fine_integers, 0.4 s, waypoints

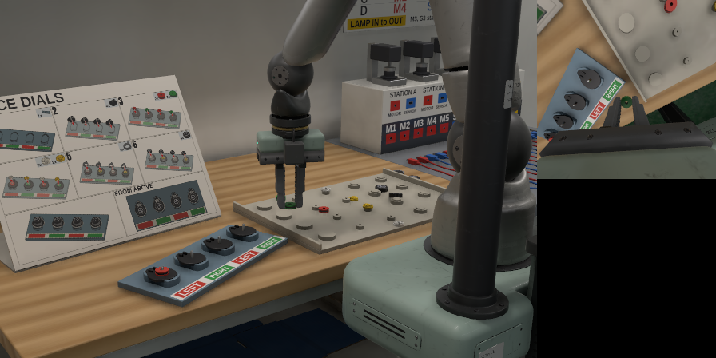R 363 108 90, 0 0 -100, -47 -88 0, 20. Base. Camera -608 863 507, 77 -56 -29, -59 -81 0
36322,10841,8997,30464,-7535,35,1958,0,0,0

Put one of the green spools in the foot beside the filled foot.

37050,19976,9302,31198,-4113,-11,1123,-14,14,-13
